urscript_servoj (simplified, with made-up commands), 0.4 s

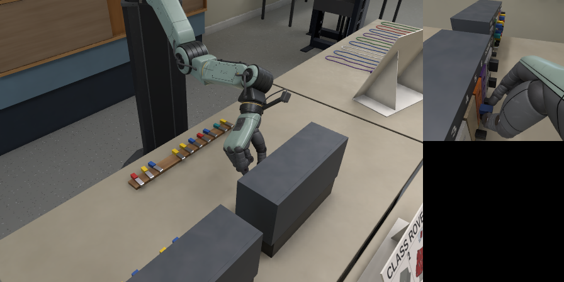R joints -29 41 65 -35 -76 96, 814 282 120, 42 30 -86, 55 -83 -2, 7, tips 20 38 148, 21 74 150, 8 54 76, -14 52 67. Torso joints 617. Base. Camera 1484 90 754, -79 9 -60, 11 99 0
servoj([-0.5039, 0.7226, 1.1287, -0.6035, -1.3251, 1.6697])
rq_move(239)
set_thumb([0.020, 0.038, 0.148])
set_index([0.021, 0.074, 0.150])
set_middle([0.008, 0.054, 0.076])
set_ring([-0.014, 0.052, 0.067])
set_torso([0.617])
set_base([0.000, 0.000, 0.0000])

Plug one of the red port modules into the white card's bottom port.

servoj([-0.4787, 0.6323, 1.2929, -0.5816, -1.3727, 1.6075])
rq_move(237)
set_thumb([0.020, 0.037, 0.149])
set_index([0.021, 0.076, 0.150])
set_middle([0.008, 0.053, 0.085])
set_ring([-0.014, 0.050, 0.078])
set_base([0.000, 0.000, -0.0001])
